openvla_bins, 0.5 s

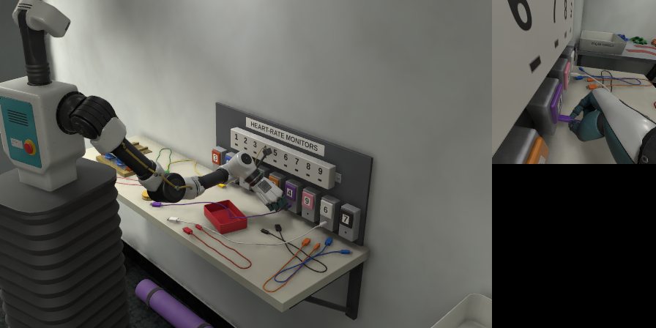R 135 155 1913, 44 67 60, 54 34 -77, 0, tips 12 42 123, 16 58 125, 7 45 63, -10 43 56, -22 42 51. Base. Camera 1829, 1 -91 -41

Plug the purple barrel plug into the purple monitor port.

125 131 125 127 117 124 0 128 128 128 128 128 128 128 128 128 128 128 128 128 128 128 128 128 128
